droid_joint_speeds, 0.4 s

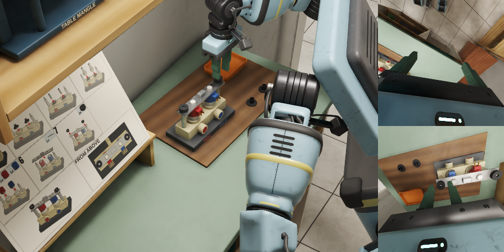R joints 140 46 -91 91 -76 102 -111, 541 -275 169, 0 0 -100, 38 92 0, 32. L joints 150 37 -67 116 131 -113 92, 331 155 301, 0 0 -100, 0 100 0, 110. Torso joints 346. Base. Camera 320 846 1110, 19 -68 -71, -97 -26 -1

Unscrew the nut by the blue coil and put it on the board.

[-0.06, 0.01, -0.02, -0.05, -0.05, -0.05, -0.03, 0.71, 0.00, 0.00, 0.00, 0.00, 0.00, 0.00, 0.00, 0.00, 0.000, 0.000, 0.000, 0.000]
